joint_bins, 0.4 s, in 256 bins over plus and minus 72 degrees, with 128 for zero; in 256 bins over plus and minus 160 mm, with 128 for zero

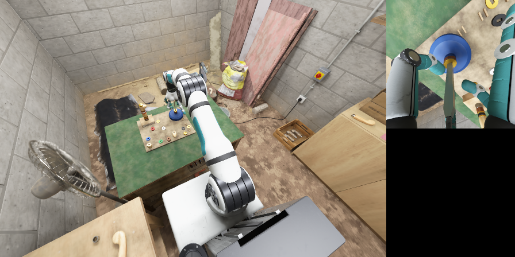R joints 3 64 56 0 60 -93, 765 -44 126, 0 -1 -100, 0 100 -1, 40, tips 0 -28 132, 110 -36 132, 16 22 133, -17 23 133, -109 -35 132. Torso joints 778. Base. Camera 11 156 894, 53 -25 -81, -42 -91 0

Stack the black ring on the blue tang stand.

129 115 132 128 137 132 65 128 128 128 128 128 128 128 128 128 128 128 128 127 128 128 128 128 128 128
